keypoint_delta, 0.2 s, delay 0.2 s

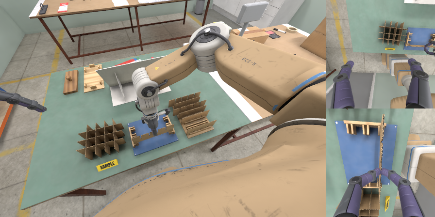R -47 570 261, 2 100 -4, 35 -5 -94, 0, tips 0 -7 145, 0 7 146. L -386 263 153, 0 100 0, 91 0 42, 126, tips 0 75 146, 0 -74 147. Base. Head -25 55. Camera 677, 0 82 57, 100 0 0

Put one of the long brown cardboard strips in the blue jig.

R499504502498501501501500493t500513493i500479488 L500500500
